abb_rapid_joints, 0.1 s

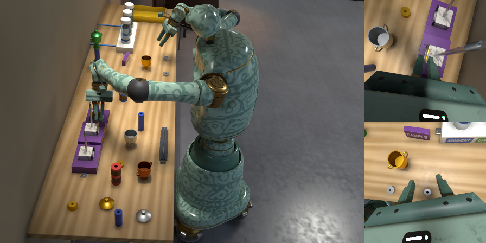R joints 109 125 -94 129 -106 74 -33, 340 -496 117, 49 13 -86, 26 -97 0, 54. L joints 115 22 -110 80 134 -128 14, 578 222 115, -2 50 -86, 100 5 0, 13. Torso joints 225. Base. Camera 314 1604 1259, -6 -77 -63, -100 0 9
T_ROB_R: MoveAbsJ [109.0,124.6,-94.1,128.5,-106.5,74.1,-33.1], vmax, fine, tool0;
T_ROB_R: g_MoveTo 54.4;
T_ROB_L: MoveAbsJ [115.2,21.7,-110.4,80.4,133.8,-128.2,13.9], vmax, fine, tool0;
T_ROB_L: g_MoveTo 12.7;
Set_torso [225.4];
Set_base [0.0,0.0,0.0];

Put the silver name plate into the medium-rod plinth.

T_ROB_R: MoveAbsJ [109.0,124.6,-94.1,128.6,-106.6,74.1,-32.9], vmax, fine, tool0;
T_ROB_L: MoveAbsJ [120.1,19.6,-116.2,80.6,145.5,-127.8,26.7], vmax, fine, tool0;
Set_base [-0.1,0.0,0.0];
